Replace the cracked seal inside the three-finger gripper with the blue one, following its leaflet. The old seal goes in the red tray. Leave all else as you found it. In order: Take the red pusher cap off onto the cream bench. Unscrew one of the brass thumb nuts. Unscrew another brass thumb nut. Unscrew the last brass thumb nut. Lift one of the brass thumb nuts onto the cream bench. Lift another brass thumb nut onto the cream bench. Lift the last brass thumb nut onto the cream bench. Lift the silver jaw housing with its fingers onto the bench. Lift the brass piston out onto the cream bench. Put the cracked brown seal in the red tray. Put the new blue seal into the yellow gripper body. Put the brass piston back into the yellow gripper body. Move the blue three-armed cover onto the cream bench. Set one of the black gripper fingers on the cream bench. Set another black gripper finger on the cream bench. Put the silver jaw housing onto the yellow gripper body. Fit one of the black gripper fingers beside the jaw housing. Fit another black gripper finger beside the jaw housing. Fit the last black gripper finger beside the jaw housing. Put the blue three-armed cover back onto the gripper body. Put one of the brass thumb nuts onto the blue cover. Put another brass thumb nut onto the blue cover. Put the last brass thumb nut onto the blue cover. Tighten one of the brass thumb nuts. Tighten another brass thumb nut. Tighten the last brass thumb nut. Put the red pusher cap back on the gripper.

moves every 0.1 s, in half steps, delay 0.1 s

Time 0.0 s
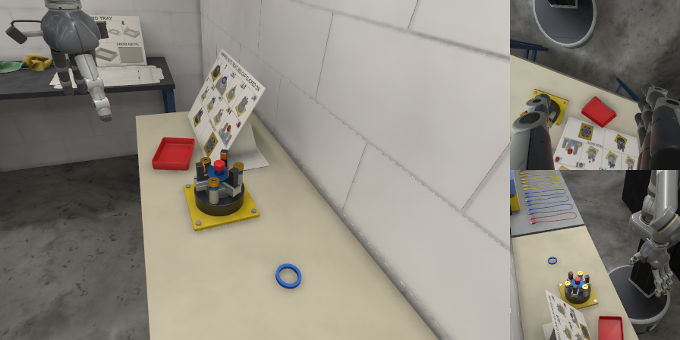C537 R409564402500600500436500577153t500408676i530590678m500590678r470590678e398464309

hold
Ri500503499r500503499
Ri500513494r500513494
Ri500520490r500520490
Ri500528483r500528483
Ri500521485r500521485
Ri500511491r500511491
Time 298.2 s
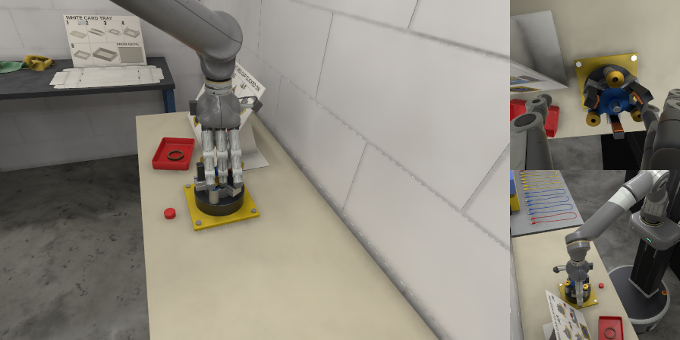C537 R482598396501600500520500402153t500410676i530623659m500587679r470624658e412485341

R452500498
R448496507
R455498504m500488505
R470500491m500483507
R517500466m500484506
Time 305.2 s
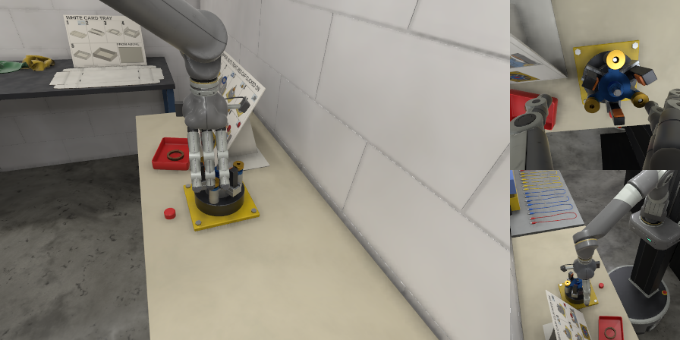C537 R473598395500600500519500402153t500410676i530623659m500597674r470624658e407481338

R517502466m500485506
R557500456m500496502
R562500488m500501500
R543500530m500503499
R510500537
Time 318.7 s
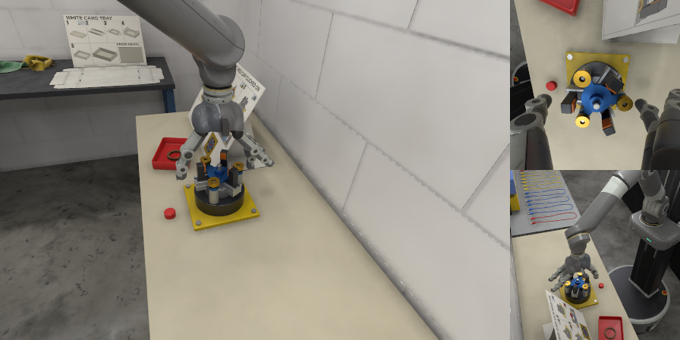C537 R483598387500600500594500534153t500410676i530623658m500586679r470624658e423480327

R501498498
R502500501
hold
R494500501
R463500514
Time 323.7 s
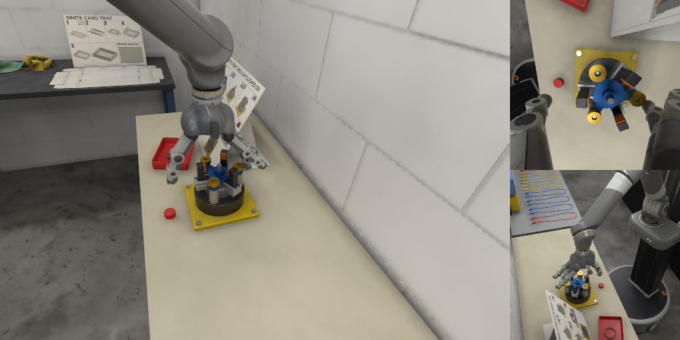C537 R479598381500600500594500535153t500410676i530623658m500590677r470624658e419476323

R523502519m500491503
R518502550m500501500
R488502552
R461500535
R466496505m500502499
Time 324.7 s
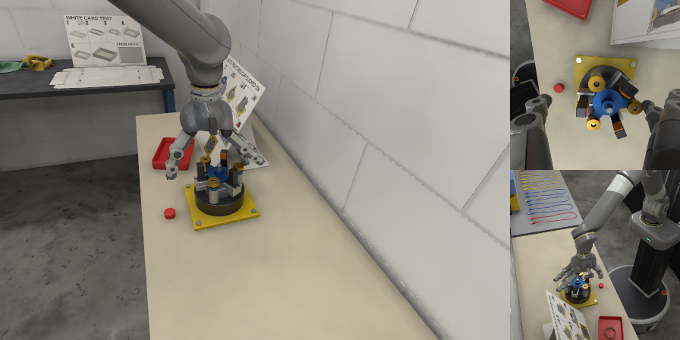C537 R478598385500600500593500536153t500410676i530623658m500596674r470624658e419477324

R510502469m500487505
R518502483m500486505
R521502516m500490503
R523500543m500501500
R514502537m500504499
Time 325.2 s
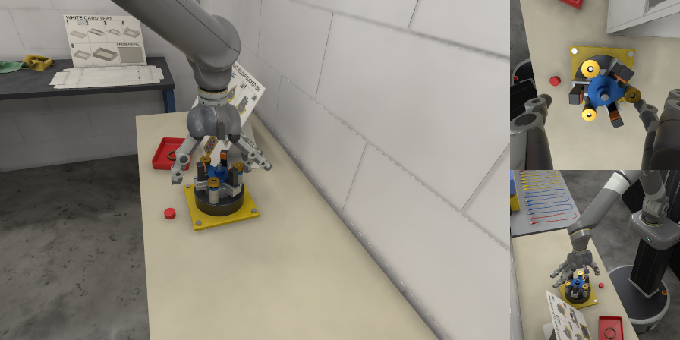C537 R483598385500600500594500534149t500410676i530623658m500582679r470624658e422479326

R504500517m500505499
hold
hold
hold
hold
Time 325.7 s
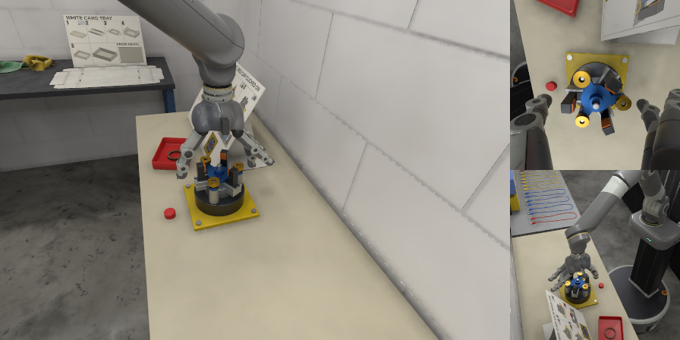C537 R483598387500600500594500534153t500410676i530623658m500587678r470624658e422480327

R500478500
R500456500500498500500
R500444500500492500500
R499448497500484500500
R499464497500458500500
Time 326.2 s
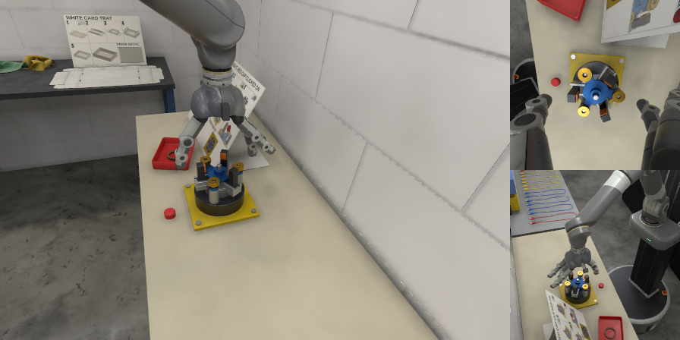C537 R483587387500600500592500540153t500410676i530623658m500587678r470624658e420477323

R496482495499430502500
R496494495499416502500
R496500495500410500500
R494504494500406500500
R494506494500406500500
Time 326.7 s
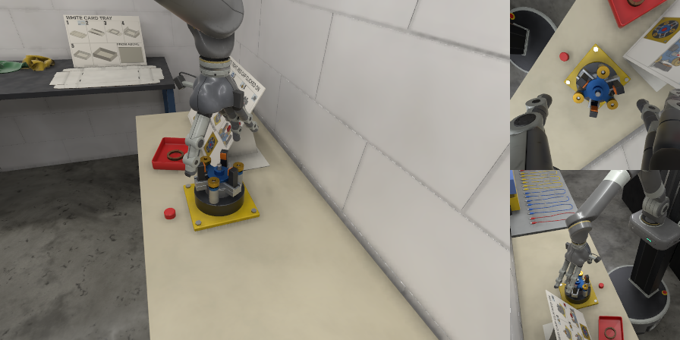C537 R482585386500600500534500594153t500410676i530623658m500587678r470624658e422475318

R496508495500408500500
R496508495500412500500
R494510494500420500500
R496514495500434500500
R499528497500462500500
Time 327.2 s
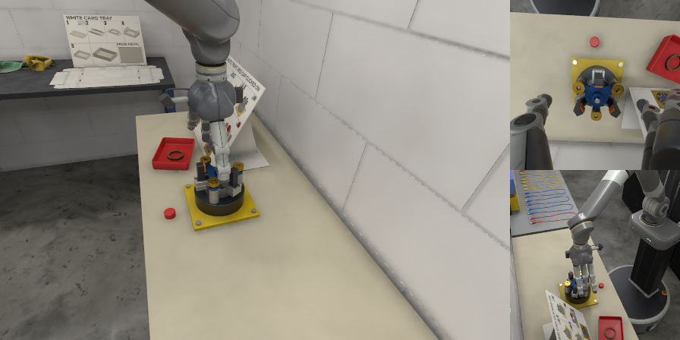C537 R480588385500600500455500589153t500410676i530623658m500587678r470624658e426475315

R498542499499486502500
R500546500
R500540500
R500522500
hold
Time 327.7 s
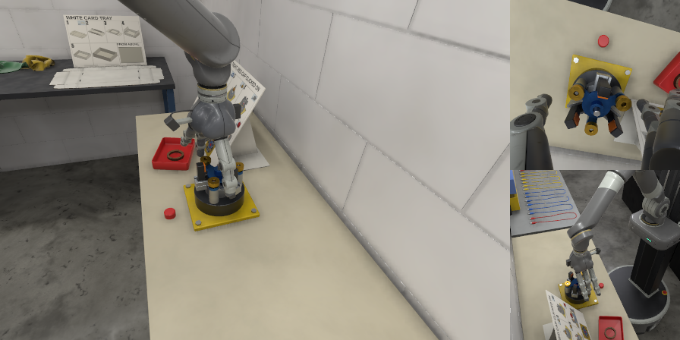C537 R480598384500600499450500586153t500410676i530623658m500587678r470624658e429479317

hold
R491498461
R487500428
R500498448
R520498491
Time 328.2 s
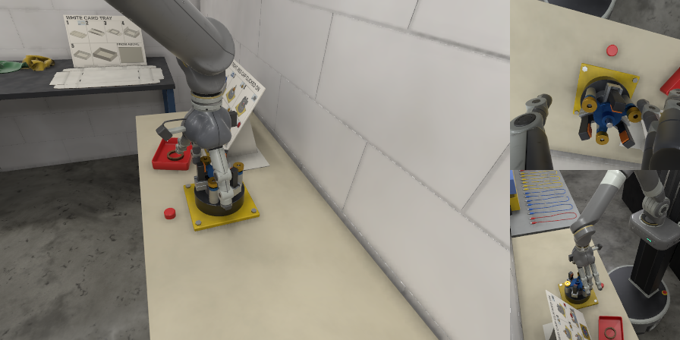C537 R479598374500600500450500586153t500410676i530623658m500588678r470624658e427475312

R528502520500500500500
R532500525
R541498517m500496501
R548500507m500490503
R542500508m500485505
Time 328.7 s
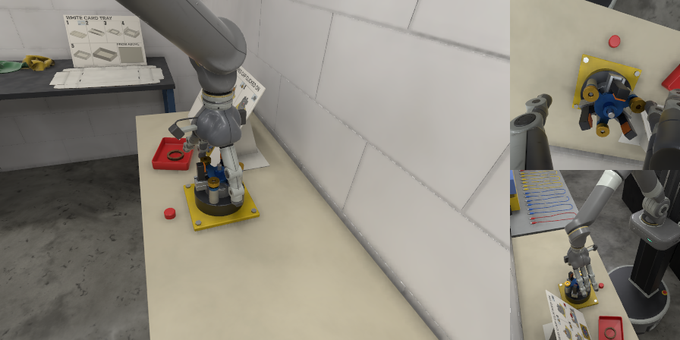C537 R486598380500600500448500586153t500410676i530623658m500599673r470624658e431479314

R523500517m500482507
R472500525m500484506
R431500520m500496501
R440498476m500503499
R472498435m500505499
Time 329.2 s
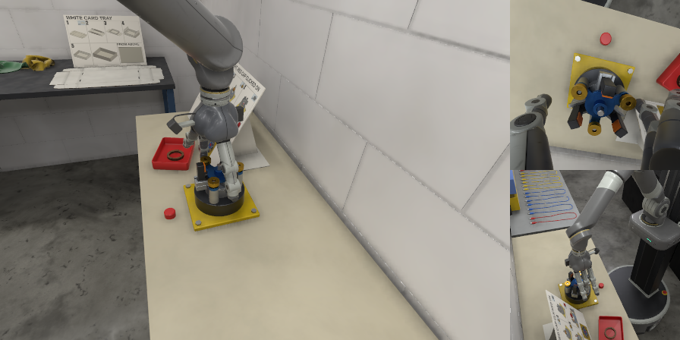C537 R479598381501600500450500586150t500410676i530623658m500583679r470624658e428477315

R505498451m500504499
R523500491
R527502517
R532500525
R542500520m500498501
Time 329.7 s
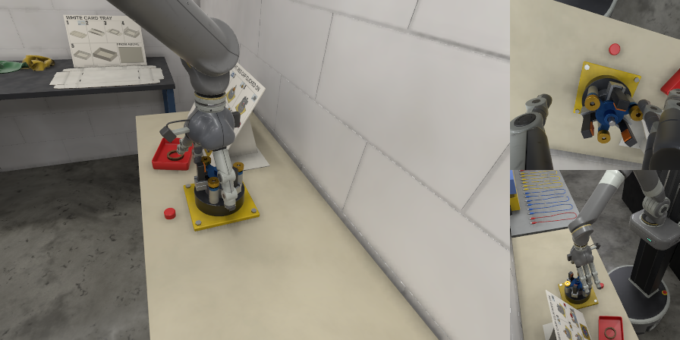C537 R482598378500600500447500585153t500410676i530623658m500594675r470624658e429477313

R548500510m500492503
R542500508m500486506
R524500515m500483507
R474500526m500484506
R432500521m500495502
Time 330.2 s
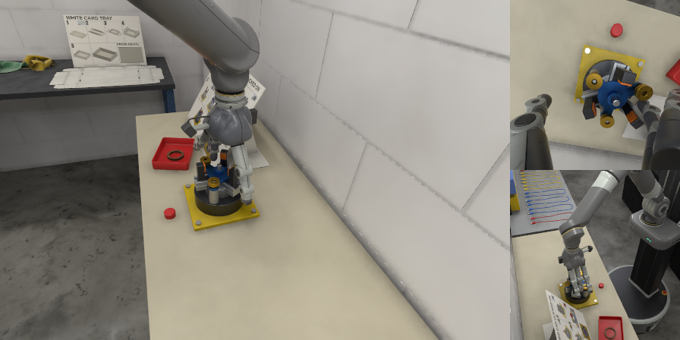C537 R487598383500600500450500586151t500410676i530623658m500584679r470624658e432480316

R438498478m500502499
R472498435
R506500449m500504498
R523500491
R526502519
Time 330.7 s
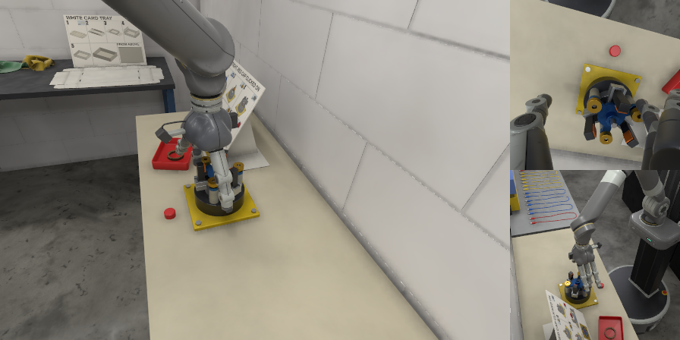C537 R480598375500600500449500586153t500410676i530623658m500586678r470624658e427475312

R531500527m500501500
R543498518
R548498510m500493503
R541500510m500487506
R524502515m500483507
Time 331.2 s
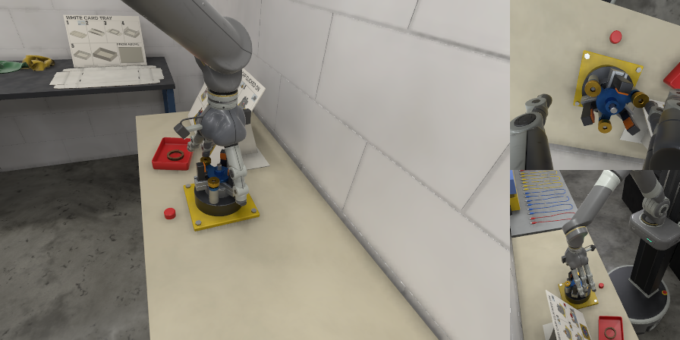C537 R488598380500600500449500586153t500410676i530623658m500596675r470624658e433480315

R475500524m500484506
R432498521m500495502
R438498478m500502499
R472498435
R506500449m500503498
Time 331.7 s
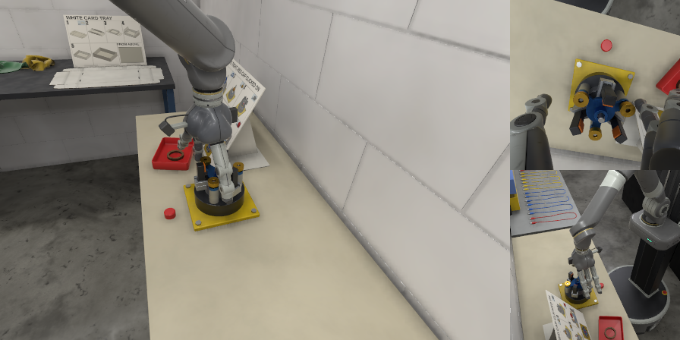C537 R479598377501600500450500587152t500410676i530623658m500585679r470624658e426475312

R523500491m500502499
R526502519
R531500527m500502500
R544498521m500499501
R548498510m500493503
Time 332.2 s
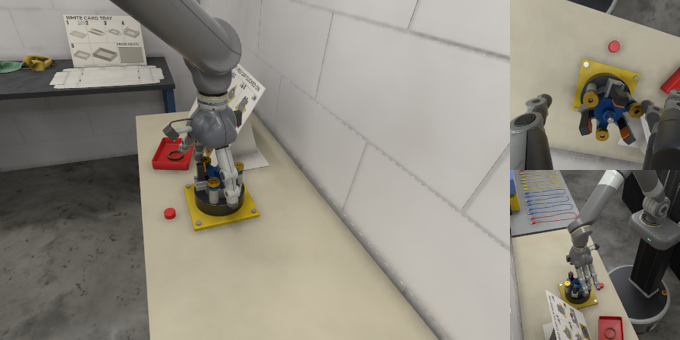C537 R484598379500600500447500585153t500410676i530623658m500598674r470624658e430478314

R541500510m500487505
R523502517m500484506
R475502524m500485505
R432500521m500496501
R438496478m500501500
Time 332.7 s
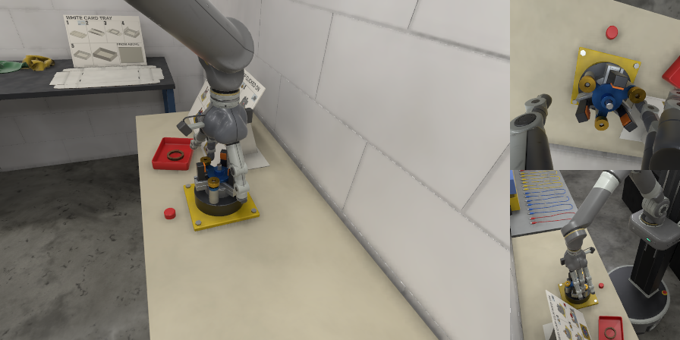C537 R482598384500600500450500587150t500410676i530623658m500583679r470624658e430479316

R472498435m500504499
R506500449
R524500492
R526502519
R532500525
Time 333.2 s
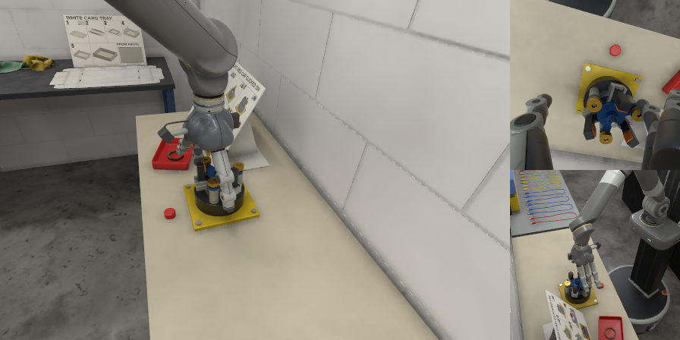C537 R480598376499600500448500585153t500410676i530623658m500590677r470624658e428476312

R543498518
R547498508m500492503
R540500509m500486506
R523502517m500483507
R475502524m500484506
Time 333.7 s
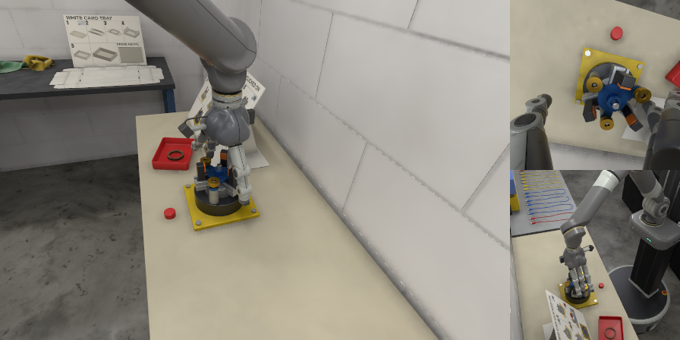C537 R489598381500600500450500586153t500410676i530623658m500588678r470624658e433480316

R433500519m500495502
R440496476m500502499
R471498437
R507500452m500504498
R524500492m500502499
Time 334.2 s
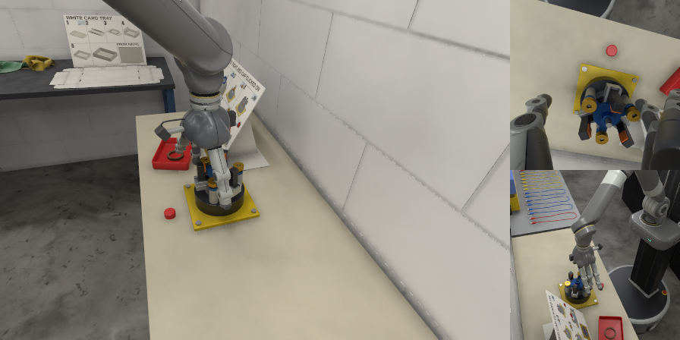C537 R479598375501600501450500587152t500410676i530623658m500586678r470624658e426474311

R527502517
R532498525m500501500
R543498518m500498501
R547500508m500492503
R540500509m500486506
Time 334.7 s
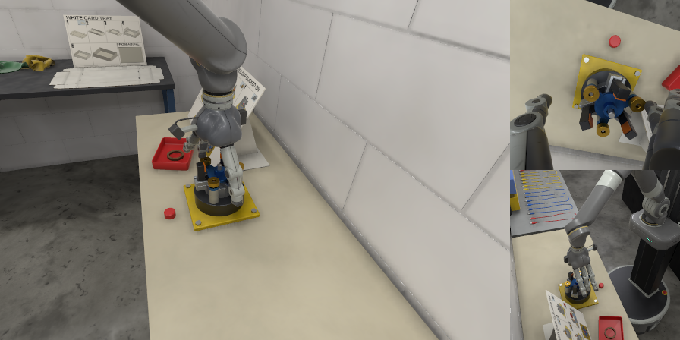C537 R486598379500600500448500586153t500410676i530623658m500599673r470624658e431479314

R523500517m500483507
R481500523m500484506
R443500523m500495502
R450498516m500502499
R478498505
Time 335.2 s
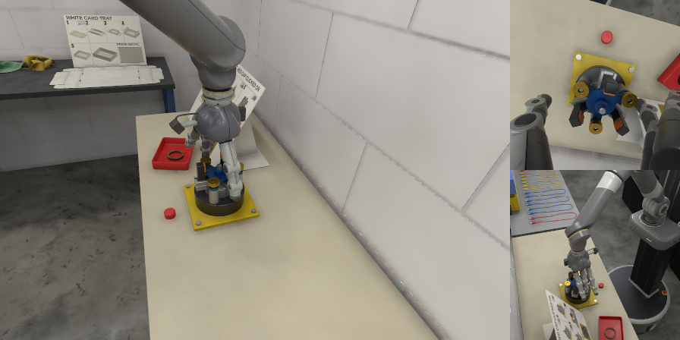C537 R481598384500600500450500587150t500410676i530623658m500584680r470624658e429478317

R497502501m500504499
hold
hold
hold
R491500461
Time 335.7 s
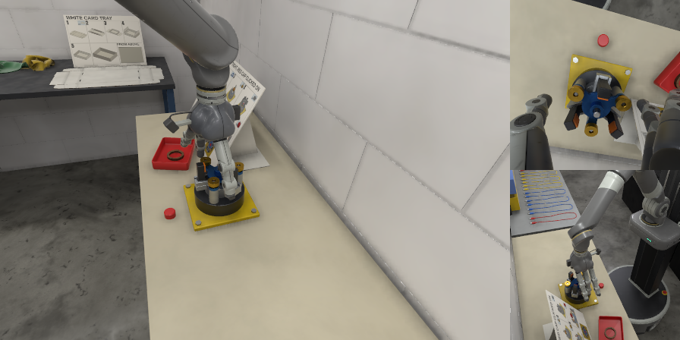C537 R480598384500600500450500587153t500410676i530623658m500588678r470624658e429478317

R486500429
R502496449
R521498490
R527504517
R531500527
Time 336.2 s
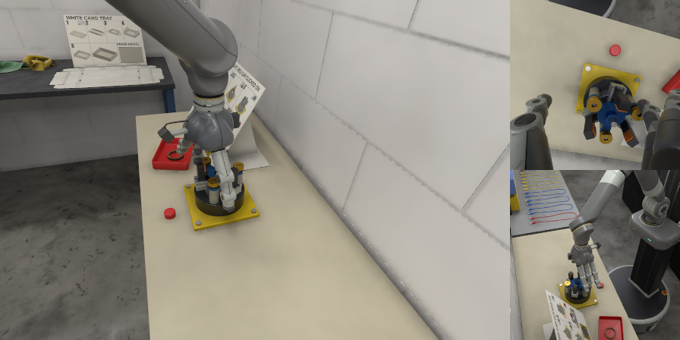C537 R481598376499600500448499585153t500410676i530623658m500592677r470624658e428476312

R540500519m500495501
R545500507m500490503
R541500507m500485505
R521500518m500482506
R474502526m500484506
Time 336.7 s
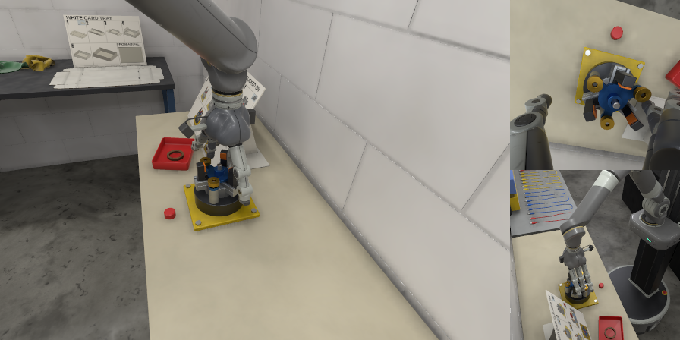C537 R489598381500600500450500586153t500410676i530623658m500587678r470624658e433480316

R431500520m500496502
R438498475m500503500
R472498435m500505499
R508500450
R524500492
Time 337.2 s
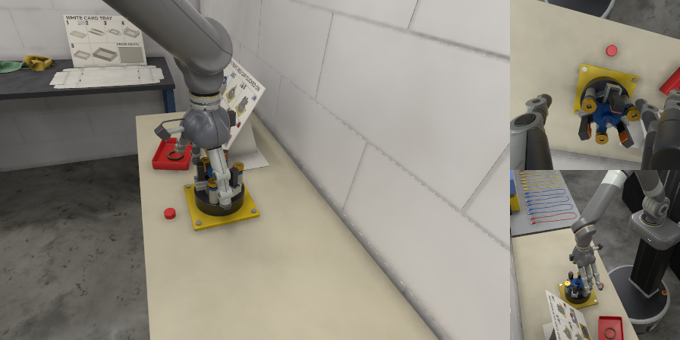C537 R480598374501600501450500587153t500410676i530623658m500586679r470624658e426474311

R526502519m500501499
R531500527
R543498518
R550498508m500493503
R541500510m500487505
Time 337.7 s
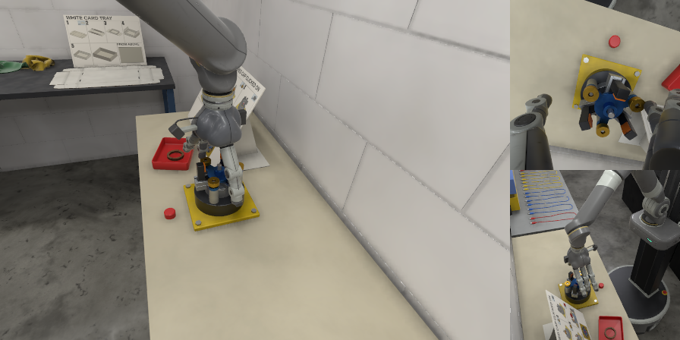C537 R487598380500600500448500586153t500410676i530623658m500599673r470624658e432479314

R520502517m500484506
R474502526m500485506
R434500522m500496502
R439498488m500502500
R470498457
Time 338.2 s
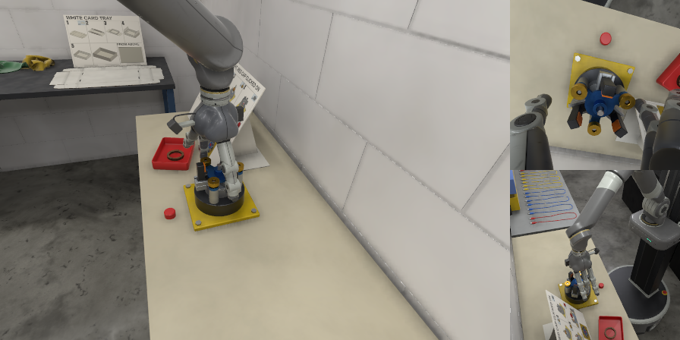C537 R479598382500600500450500586151t500410676i530623658m500584679r470624658e428477315

R503500462m500503499
R521500485m500502499
R525500506
R529498514
R535498513
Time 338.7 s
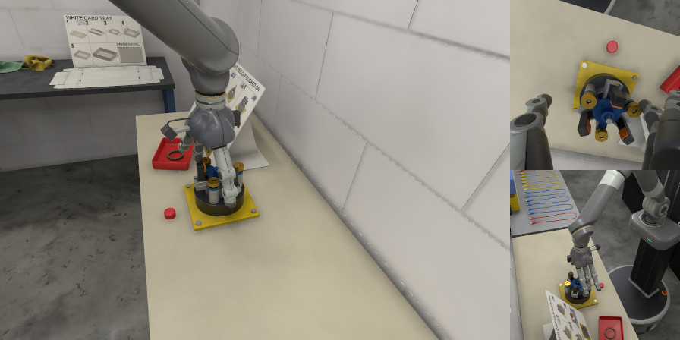C537 R482598379500600500449500586153t500410676i530623658m500593676r470624658e429477314

R536500511m500493503
R531500515m500490504
R516502520m500488504
R479500518m500490503
R447500509m500499500
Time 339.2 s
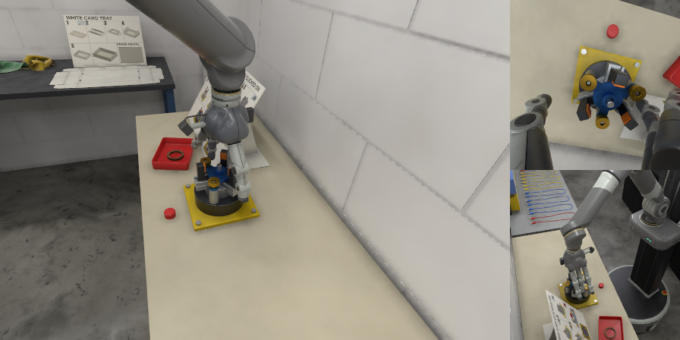C537 R486598383500600500450500587151t500410676i530623658m500584679r470624658e432480317

R450498482m500503499
R473498457m500504499
R502500463
R520500484
R525500506
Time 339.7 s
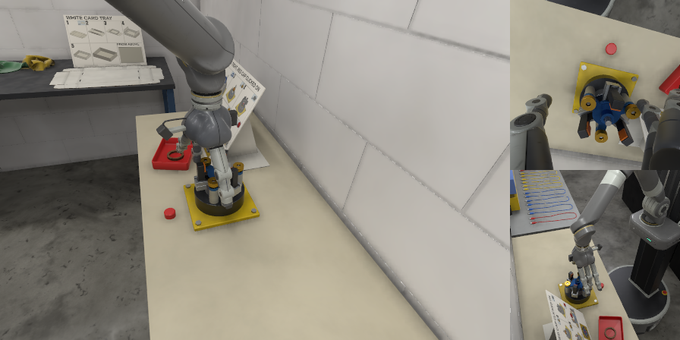C537 R480598377500600500449500586153t500410676i530623658m500590677r470624658e428476313

R529500514
R533500512m500494502
R536500511m500491503
R531500515m500489504
R514502519m500488505
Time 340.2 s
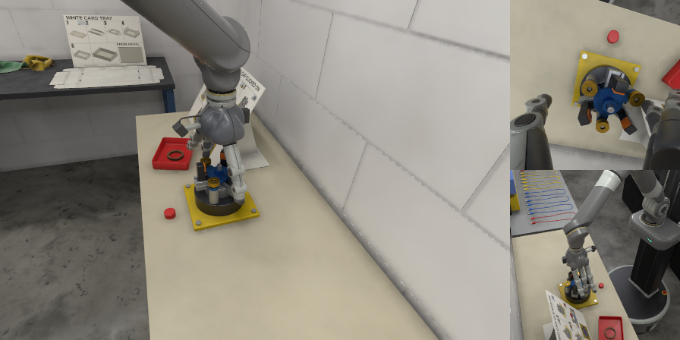C537 R487598381500600500449500586153t500410676i530623658m500590677r470624658e432480316

R478500519m500491504
R447500509m500499501
R451498481m500503499
R473498457m500504498
R502500463
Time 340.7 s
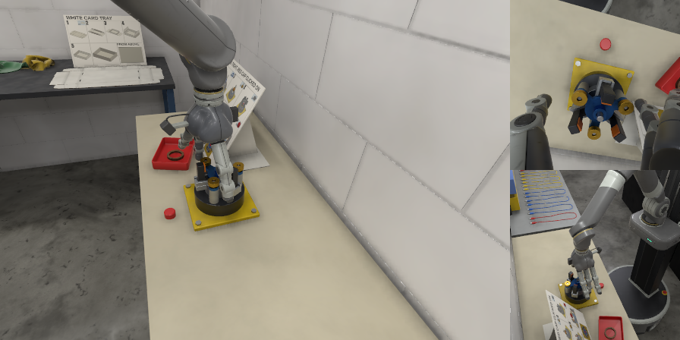C537 R479598379501600500450500586152t500410676i530623658m500586679r470624658e427476313

R520500484
R525500506
R528498515
R535498515m500496502
R540500511m500493503
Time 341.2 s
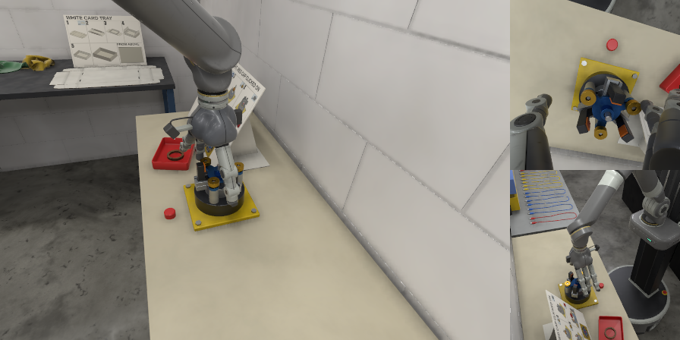C537 R484598380500600500448500586153t500410676i530623658m500594675r470624658e430478314

R529502514m500490504
R514502519m500488505
R481500519m500491503
R454500513m500499500
R461498506m500503499
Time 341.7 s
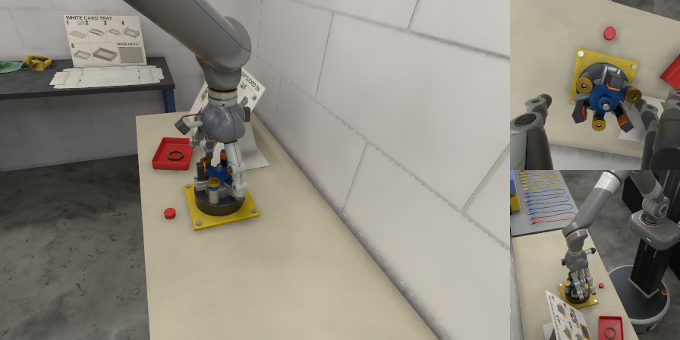C537 R483598384500600500450500587150t500410676i530623658m500583679r470624658e430479317

R485498502
R497500501
hold
hold
hold
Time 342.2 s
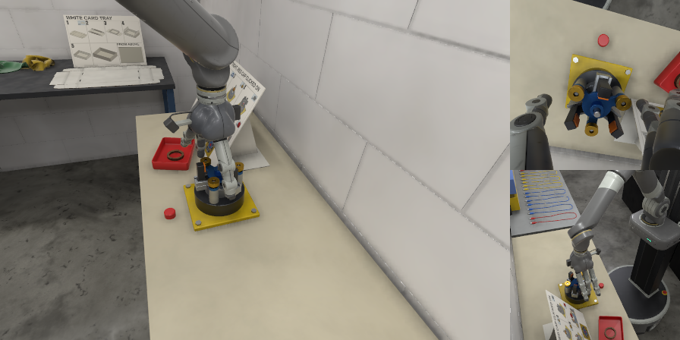C537 R480598384500600500450500587153t500410676i530623658m500587679r470624658e429478317

R500478500
R498454499t500501500
R497448498t500504501i500501499m500495501r500500499
R495458497t500504500m500498500r500501499
R487480494t500511500m500490500
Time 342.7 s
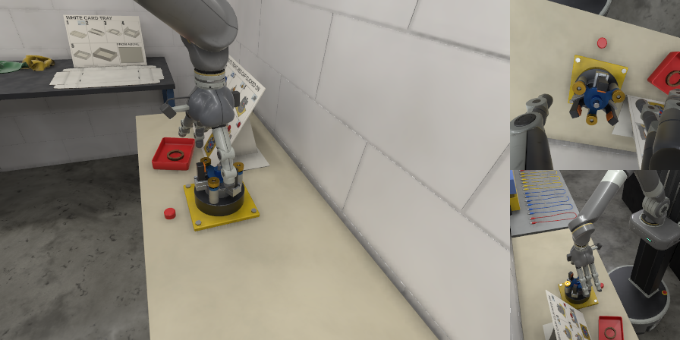C537 R480588384500600500450500586147t500413676i530623659m500584679r470621660e426475314

R476500489t500511499i500502498m500490499
R468514487t500509499m500491499
R468520487t500506499m500490499
R467524484t500506500m500489500
R466526483t500506500m500488500
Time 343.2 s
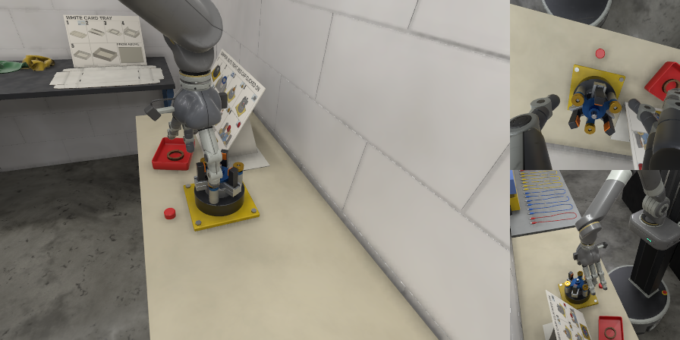C537 R472592380500600500450500587118t500426676i530622660m500568678r470623659e422472311

R465526485502500501500t500507500m500488500
R466528486t500508500m500488500
R469530485t500508500m500488500
R466532486t500509500m500488500
R466534486t500509500m500488500
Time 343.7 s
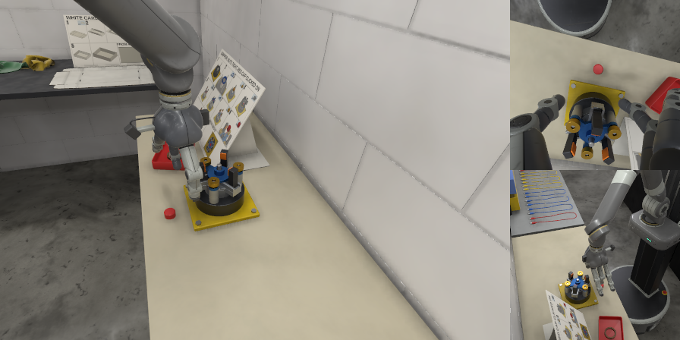C537 R462600376500600501450499587090t500436676i530622660m500549678r470623659e419471310

R468536487t500509500m500488500
R471540486502500501500t500510500m500488500
R473542487t500510500m500488500
R479536492t500511500m500495500
R487530494t500512500m500495500
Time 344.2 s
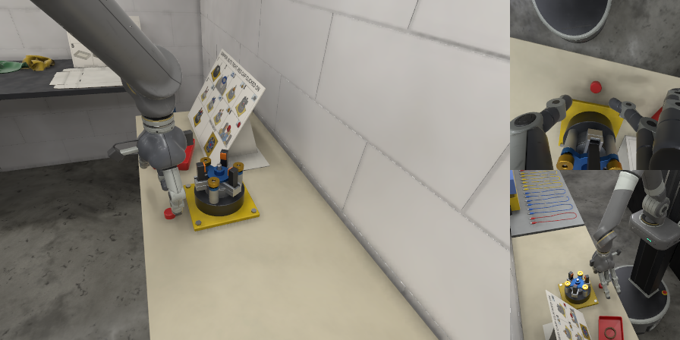C537 R454611373499600501450498587060t500450676i530622660m500533678r470623659e420471312

R495518497t500512500m500497500
R498506499t500512500
Rt500508500m500499500
Rt500503499i500502498m500494498r500501499
Rt500504500i500503497m500499500r500502498
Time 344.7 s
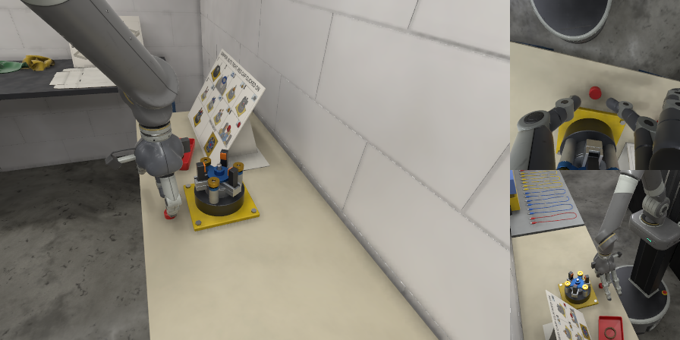C537 R453613373499600502450498586042t500464676i530622660m500529678r470623659e420472313

R500502500t500504499i500503497m500495499
R499522502t500503500m500502501
R499544502t500504499i500503497m500495499r500502498
R499546502t500502501i500505496m500503501r500504496
R498534499t500501500r500504496
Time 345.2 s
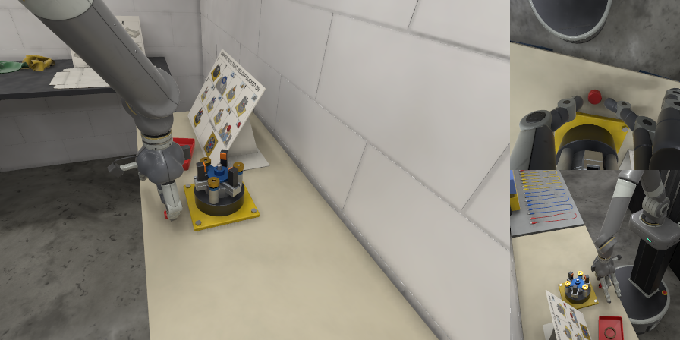C537 R453621373499600501450498587034t500468675i530621660m500525677r470621660e424475317

R498518499i500504496
Ri500501499
hold
Rt500503501m500495500r500503497
Rt500504501
Rm500494500
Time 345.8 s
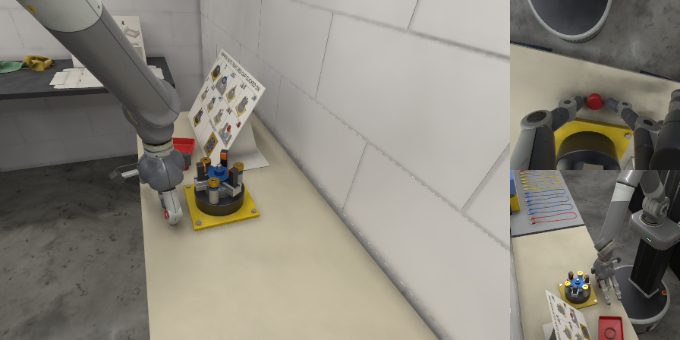C537 R453623373500600501450499587035t500469676i530625657m500527678r470621660e425476318

Rt500506500m500494500
Rt500506500m500494500
Rt500506500m500494500
Rt500504499m500495498
Rt500511496i500495504m500484493r500501499
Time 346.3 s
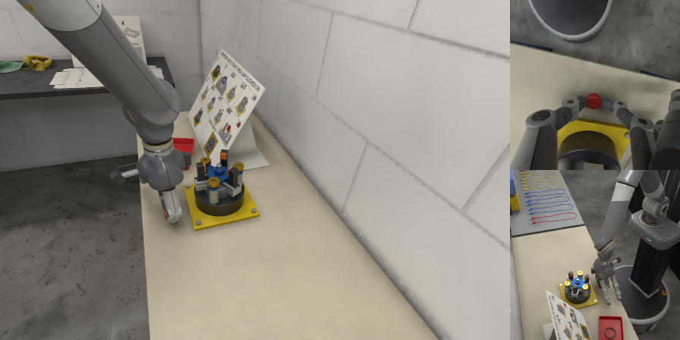C537 R453623373500600501450499587025t500473677i530625657m500521679r470621660e424476318

Rt500518493i500493506m500474488r500497502
Rt500520492i500493506m500472487r500494505
Ri500492506m500471487r500493505
Ri500492506r500495503
Ri500492506r500496503
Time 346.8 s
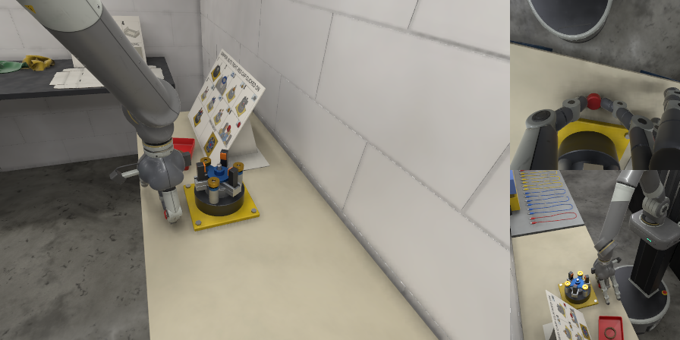C537 R453623373500600501450499586021t500475675i530615665m500519678r470612667e425476318

Ri500492505r500493504
Ri500492505
R500498500i500493504r500496502
R500478500i500492504r500495502
R500452500r500495503
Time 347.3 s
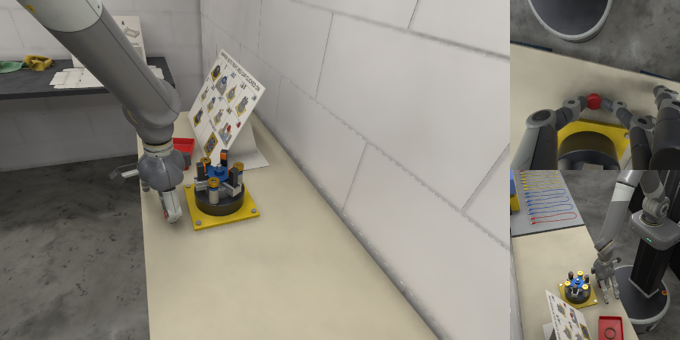C537 R453622373499600501450499586021t500475675i530604672m500519678r470604672e424475317

R505426503i500494503r500494503
R511412505500502500500i500495502r500495502
R521408508499504502500
R531408515499506502500r500497501
R543414522499510502500
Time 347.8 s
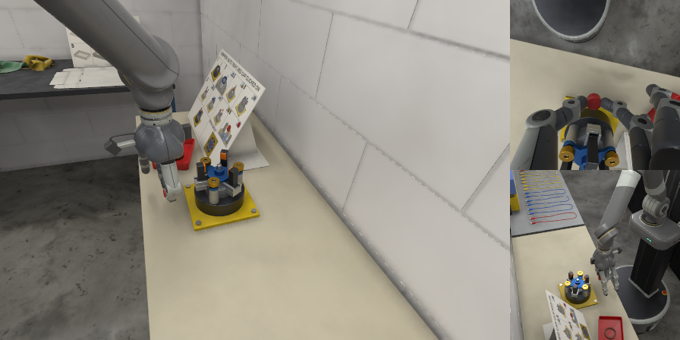C537 R456600375499600502452498587021t500475675i530595676m500519678r470596676e415468308

R554424527500512500500
R567438533500514500500
R576454537497514501500
R580480539497516501500
R576504537500516500500
